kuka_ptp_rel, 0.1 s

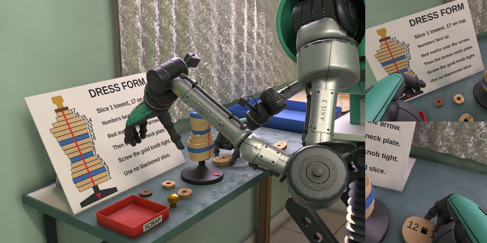R joints 53 43 -91 116 7 -61 112, 418 -28 19, 7 39 -92, 98 -19 -1, 32, tips 15 14 124, 15 79 125, 6 44 73, -10 40 64, -21 39 58. L joints -15 28 32 132 59 -82 11, 372 312 173, 1 -39 -92, -100 -1 0, 96, tips 15 12 123, 21 -106 124, 4 -106 125, -13 -107 122, -28 -104 102. Torso joints 280. Camera -295 1054 496, 60 -75 -27, -78 -62 -2

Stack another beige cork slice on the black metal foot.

R: PTP_REL {A1 2.03, A2 0.42, A3 -0.08, A4 2.56, A5 1.04, A6 -2.22, A7 -0.59}
R: GRIP(17.3)
R: SET_thumb({thumb_x -0.9, thumb_y 1.9, thumb_z -0.2})
R: SET_index({index_x -0.1, index_y -2.1, index_z -0.2})
R: SET_middle({middle_x 0.0, middle_y 0.1, middle_z -1.7})
R: SET_ring({ring_x 0.0, ring_y 0.0, ring_z -1.2})
L: PTP_REL {A1 0.06, A2 0.04, A3 0.03, A4 0.00, A5 0.04, A6 -0.05, A7 0.04}
